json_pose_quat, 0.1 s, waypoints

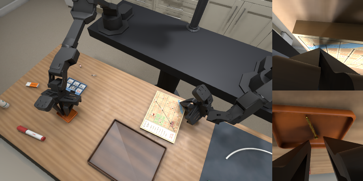R 691 -247 23, 48 15 -87, -35 94 -3, 17. L 371 161 30, -18 -75 -63, 98 -22 -1, 0. Camera 704 138 610, -42 -27 -87, -54 84 -1
{"right": {"position": [0.691, -0.247, 0.023], "rotation": [0.258, -0.174, 0.950, 0.030], "gripper": 0.017}, "left": {"position": [0.371, 0.161, 0.030], "rotation": [0.265, 0.705, 0.565, -0.337], "gripper": 0.000}}

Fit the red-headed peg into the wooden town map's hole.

{"right": {"position": [0.695, -0.245, 0.058], "rotation": [0.259, -0.174, 0.950, 0.030]}, "left": {"position": [0.371, 0.162, 0.030], "rotation": [0.263, 0.709, 0.563, -0.334]}}
